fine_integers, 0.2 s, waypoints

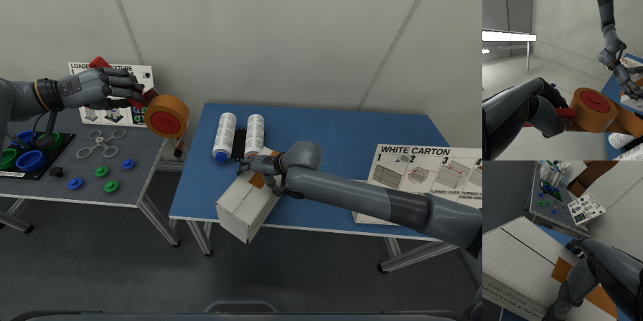R 492 -56 937, 2 3 -100, 60 80 3, 96, tips 16 -26 115, 30 117 116, 6 117 118, -19 118 114. L 555 262 1215, 59 -53 -61, 5 78 -62, 16, tips 17 -29 124, 25 -61 124, 6 -62 124, -14 -64 120. Base. Head 0 52. Camera 125 0 1516, 62 0 -78, 0 -100 0
49153,-5597,93657,9913,29732,485,9600,1585,-2642,11537,3032,11706,11603,560,11733,11764,-1911,11781,11443,55481,26225,121543,-2116,23706,-8546,1588,1680,-2923,12356,2477,-6097,12443,560,-6226,12439,-1408,-6363,12042,0,0,0,10,9016

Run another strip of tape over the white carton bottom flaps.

49174,-5711,93344,14045,27941,332,9600,1731,-959,12271,2940,10569,12054,560,11299,11909,-1913,11096,11727,55497,26230,121630,-2146,23677,-8616,75,2216,-6427,10851,2280,-4025,11547,560,-5037,11899,-1399,-5860,11904,-1,-1,-2,10,9041
